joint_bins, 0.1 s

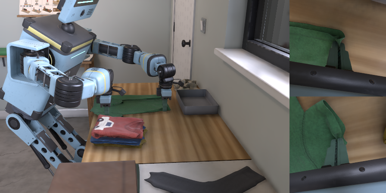R joints 111 42 -96 131 -103 85 -105, 364 -144 14, 0 0 -100, 26 -96 0, 2. L joints 112 -3 -88 43 -98 89 -118, 625 14 14, -3 4 -100, 27 -96 -5, 3. Torso joints 365. Base. Camera 810 -1329 602, -20 91 -36, 98 21 0

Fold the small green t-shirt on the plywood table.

128 128 128 128 128 128 128 10 128 128 128 128 128 128 128 11 128 128 128 128
